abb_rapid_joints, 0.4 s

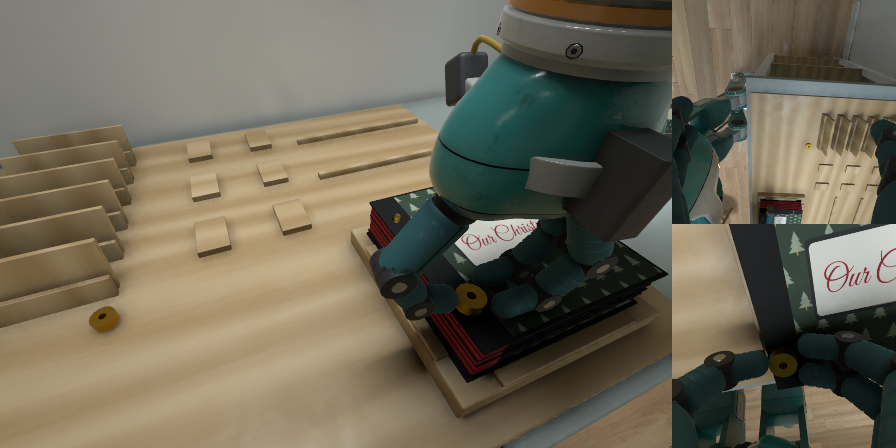R joints 81 62 -87 141 73 -76 -162, 265 -154 68, 0 0 -100, -17 -99 0, 19, tips 0 -19 130, 12 17 131, -12 17 131. L joints 111 106 -73 126 -59 102 47, 289 343 354, 1 0 -100, 100 0 1, 126, tips 0 75 145, 12 -74 147, -12 -74 147. Torso joints 482. Base. Head -22 42. Camera 186 -31 244, 69 -28 -67, -37 -93 0
T_ROB_R: MoveAbsJ [81.1,61.5,-87.3,140.6,72.9,-76.4,-161.9], vmax, fine, tool0;
T_ROB_R: g_MoveTo 18.8;
T_ROB_R: Set_thumb [0.0,-18.6,129.6];
T_ROB_R: Set_index [11.5,17.1,130.5];
T_ROB_R: Set_middle [-11.5,17.4,131.0];
T_ROB_L: MoveAbsJ [111.3,106.2,-72.8,125.6,-58.6,101.9,47.3], vmax, fine, tool0;
T_ROB_L: g_MoveTo 126.1;
T_ROB_L: Set_thumb [0.0,75.1,145.4];
T_ROB_L: Set_index [11.5,-74.0,146.5];
T_ROB_L: Set_middle [-11.5,-74.0,146.5];
Set_torso [482.1];
Set_base [0.0,0.0,0.0];
Set_head [-22.0,42.1];

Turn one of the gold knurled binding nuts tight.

T_ROB_R: MoveAbsJ [80.9,61.5,-87.1,140.6,72.7,-76.2,-161.1], vmax, fine, tool0;
T_ROB_R: g_MoveTo 10.0;
T_ROB_R: Set_thumb [0.0,-17.0,129.8];
T_ROB_R: Set_index [11.5,9.4,130.6];
T_ROB_R: Set_middle [-11.5,13.5,131.1];
Set_head [-21.9,42.0];
